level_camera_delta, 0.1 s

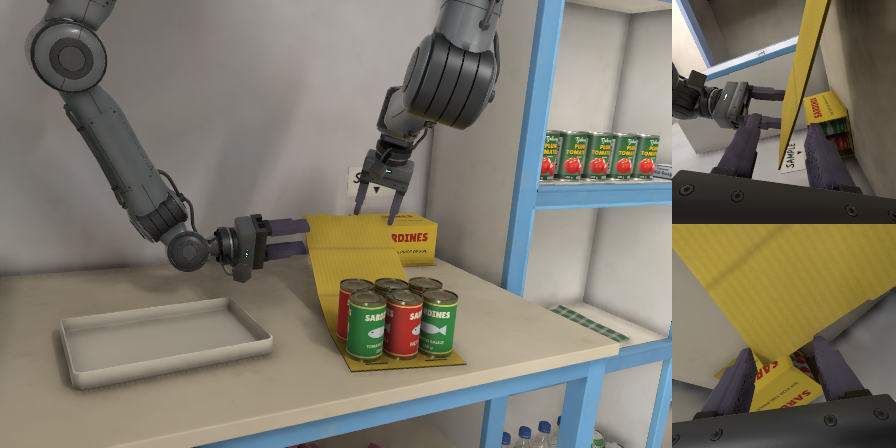R 93 221 1112, -16 93 32, -97 -21 13, 60. L -52 257 1013, 92 -8 38, -12 87 47, 46. Base. Camera 361, 1 22 98, 100 -6 0

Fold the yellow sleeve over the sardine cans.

R499502499499500500495 L509500502500500500500 B500500500
